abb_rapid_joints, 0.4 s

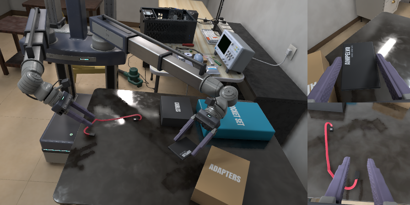R joints -20 108 111 50 -75 102, 633 226 83, 0 78 -62, 100 0 0, 34. L joints 45 198 192 59 -92 89, 749 580 109, 59 -63 -51, -73 -68 0, 69. Torso joints 483. Camera 1250 420 674, -79 5 -61, -1 100 10
T_ROB_R: MoveAbsJ [-19.7,107.7,111.2,49.8,-74.6,102.4], vmax, fine, tool0;
T_ROB_R: g_MoveTo 34.3;
T_ROB_L: MoveAbsJ [45.0,198.2,191.6,59.2,-91.6,89.0], vmax, fine, tool0;
T_ROB_L: g_MoveTo 68.8;
Set_torso [482.8];

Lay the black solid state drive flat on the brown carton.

T_ROB_R: MoveAbsJ [-19.7,107.7,111.2,49.9,-74.6,102.4], vmax, fine, tool0;
T_ROB_L: MoveAbsJ [46.7,219.9,213.4,57.6,-78.6,96.7], vmax, fine, tool0;
T_ROB_L: g_MoveTo 58.0;
